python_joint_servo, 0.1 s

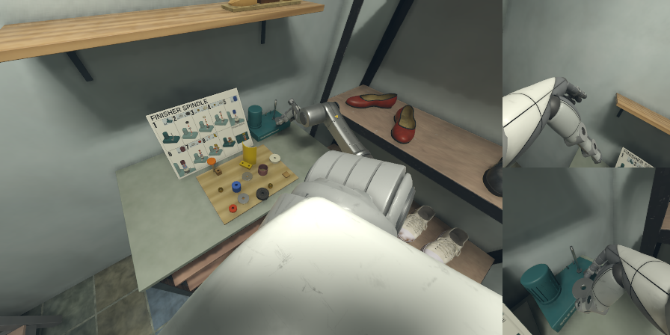R joints -21 45 43 94 -139 50 -112, 434 -751 148, 70 9 -71, 13 -99 -1, 30, tips 13 17 134, 17 76 135, 7 49 68, -11 46 60. L joints 58 50 0 140 -128 96 -73, 505 106 562, 48 -77 -43, -88 -42 -23, 104, tips 9 10 133, 25 -112 135, 6 -113 135, -11 -113 131. Torso joints 820. Base. Head -53 50. Camera 100 -63 673, 38 -51 -77, -80 -60 0
right.servo_j([-0.364, 0.783, 0.756, 1.638, -2.420, 0.873, -1.958])
right.gripper.move(0.030)
right.move_thumb(0.013, 0.017, 0.134)
right.move_index(0.017, 0.076, 0.135)
right.move_middle(0.007, 0.049, 0.068)
right.move_ring(-0.011, 0.046, 0.060)
left.servo_j([1.013, 0.874, 0.006, 2.450, -2.231, 1.675, -1.266])
left.gripper.move(0.104)
left.move_thumb(0.009, 0.010, 0.133)
left.move_index(0.025, -0.112, 0.135)
left.move_middle(0.006, -0.113, 0.135)
left.move_ring(-0.011, -0.113, 0.131)
torso.move(0.820)
base.move(0.000, 0.000, 0.000)
head.move(-0.921, 0.880)

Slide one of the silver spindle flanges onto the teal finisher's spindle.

right.servo_j([-0.264, 0.871, 0.729, 1.491, -2.410, 0.868, -1.978])
right.gripper.move(0.014)
right.move_thumb(0.013, 0.030, 0.132)
right.move_index(0.018, 0.065, 0.132)
right.move_middle(0.007, 0.048, 0.068)
right.move_ring(-0.011, 0.046, 0.061)
left.servo_j([1.012, 0.874, 0.007, 2.451, -2.230, 1.675, -1.266])
